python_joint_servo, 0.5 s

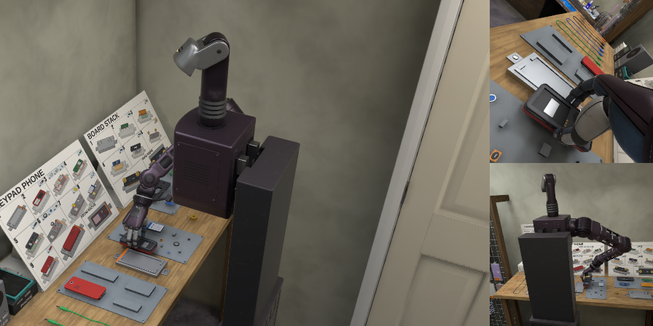R joints 44 53 -95 97 94 -29 -64, 324 -130 894, -2 2 -100, 1 100 2, 43, tips 13 12 104, 20 67 105, 6 68 105, -8 35 47, -18 35 43. Torso joints 877. Base. Camera -373 1086 2077, 25 -81 -53, -93 -34 9
arm.servo_j([0.767, 0.921, -1.662, 1.699, 1.649, -0.500, -1.120])
arm.gripper.move(0.043)
arm.move_thumb(0.013, 0.012, 0.104)
arm.move_index(0.020, 0.067, 0.105)
arm.move_middle(0.006, 0.068, 0.105)
arm.move_ring(-0.008, 0.035, 0.047)
arm.move_little(-0.018, 0.035, 0.043)
torso.move(0.877)
base.move(0.000, 0.000, 0.000)

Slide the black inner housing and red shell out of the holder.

arm.servo_j([0.741, 0.942, -1.565, 1.557, 1.842, -0.587, -1.381])
arm.gripper.move(0.028)
arm.move_thumb(0.014, 0.022, 0.103)
arm.move_index(0.020, 0.061, 0.104)
arm.move_middle(0.005, 0.065, 0.104)
